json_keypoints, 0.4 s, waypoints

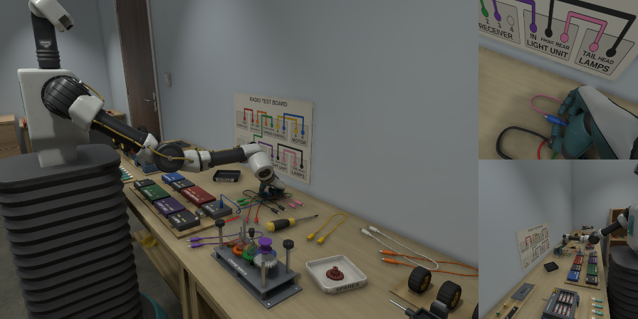R 651 -318 -1, -1 41 -91, 100 2 0, 8, tips 18 30 106, 18 63 108, 7 43 74, -10 40 66, -21 39 60. Base. Camera -92 -1241 533, 53 79 -31, 83 -56 -3
{"arm": {"points": [652.2, -366.7, 108.1, 637.1, -317.8, -1.4, 665.1, -317.3, -1.4], "thumb": [17.7, 30.4, 106.2], "index": [17.7, 63.5, 107.6], "middle": [6.5, 43.3, 74.2], "ring": [-9.8, 40.2, 66.1], "little": [-21.5, 38.8, 59.8]}, "base": [0.0, 0.0, 0.000]}

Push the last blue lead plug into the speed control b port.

{"arm": {"points": [651.7, -363.5, 107.0, 636.6, -314.6, -2.4, 664.7, -314.0, -2.4], "thumb": [17.6, 30.5, 106.2], "index": [17.6, 63.2, 107.6], "middle": [6.5, 43.4, 74.5], "ring": [-10.0, 40.1, 65.9], "little": [-21.4, 38.7, 59.7]}, "base": [0.0, -0.1, 0.000]}
